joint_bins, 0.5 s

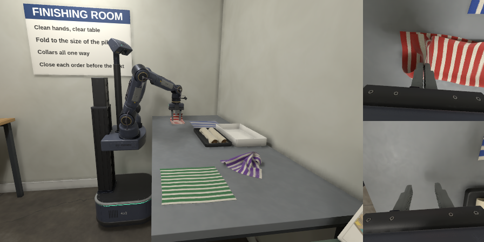R joints 6 18 26 104 -29 70 -58, 412 -164 86, 0 0 -100, 100 0 0, 45. L joints -21 24 -12 97 -21 64 19, 457 194 61, 0 7 -100, 0 -100 -7, 2. Torso joints 368. Base. Camera 235 -1595 401, 15 96 -22, 99 -15 1

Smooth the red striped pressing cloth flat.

128 128 128 128 128 128 128 104 148 128 128 133 139 113 105 12 128 128 128 128
